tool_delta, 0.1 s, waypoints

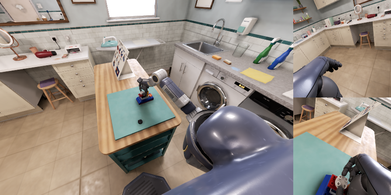R -36 499 541, -22 97 -9, -42 -1 91, 18, tips 16 21 107, 18 63 108, 7 45 65, -10 42 58, -21 41 53. L -436 346 -125, -5 92 39, 92 19 -34, 96, tips 15 12 123, 21 -106 124, 4 -106 125, -13 -107 122, -28 -104 102. Base. Head -33 45. Camera 591, 0 71 70, 100 0 0

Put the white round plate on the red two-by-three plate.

R495501503498500504485t499502499i501494497m500500500r500500500l500500500 L500500500500500500500 B500500500 E502500
